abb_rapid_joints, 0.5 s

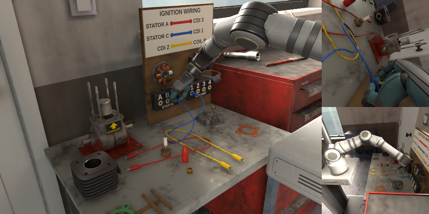R joints -29 72 -58 74 -75 -77 34, 614 72 85, 40 0 -92, -2 100 0, 0, tips 21 32 89, 15 49 92, 6 38 53. Torso joints 586. Base. Camera -74 629 440, 75 -53 -39, -59 -80 -5
MoveAbsJ [-29.2,72.0,-57.7,73.6,-74.9,-77.0,33.6], vmax, fine, tool0;
g_MoveTo 0.0;
Set_thumb [20.7,32.0,88.7];
Set_index [15.4,49.0,92.1];
Set_middle [5.6,38.3,52.5];
Set_torso [585.9];
Set_base [0.0,0.0,0.0];

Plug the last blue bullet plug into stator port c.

MoveAbsJ [-27.1,73.1,-57.6,70.2,-74.6,-76.7,34.8], vmax, fine, tool0;
Set_thumb [19.1,52.2,74.6];
Set_index [20.7,26.3,74.9];
Set_middle [5.6,38.3,52.4];
Set_base [0.2,0.0,0.0];
